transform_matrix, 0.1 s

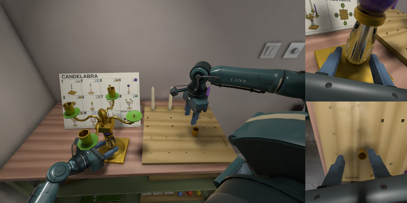R 346 -425 163, 0 0 -100, 93 -37 0, 47. L 502 -107 44, 28 -90 -33, -96 -29 0, 54. Base. Head -35 37. Camera 99 -50 567, 65 -46 -61, -58 -81 0
right matrix: 0.367 0.930 0.001 0.346 0.930 -0.367 -0.004 -0.425 -0.003 0.002 -1.000 0.163; gripper: 0.047
left matrix: 0.092 -0.957 0.276 0.502 -0.315 -0.291 -0.903 -0.107 0.945 -0.004 -0.328 0.044; gripper: 0.054
base: 0.000 0.000 0.000
head: -0.619 0.651

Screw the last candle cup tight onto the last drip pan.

right matrix: -0.060 0.998 0.003 0.341 0.998 0.060 -0.002 -0.458 -0.002 0.003 -1.000 0.129
left matrix: 0.099 -0.957 0.273 0.501 -0.327 -0.290 -0.899 -0.106 0.940 0.000 -0.341 0.038
